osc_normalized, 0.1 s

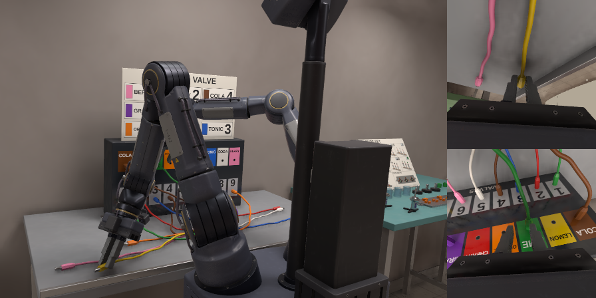R 608 97 231, 54 11 -84, 1 99 14, 29. L 263 389 30, -26 46 -85, -88 -48 1, 14. Base. Camera -673 622 475, 85 -51 -14, -51 -86 5

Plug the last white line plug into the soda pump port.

[-0.040, -0.138, 0.018, -0.003, 0.003, -0.076, 0.47, 0.074, -0.008, 0.052, -0.002, 0.002, -0.097, 1.00, 0.000, 0.000, 0.000]
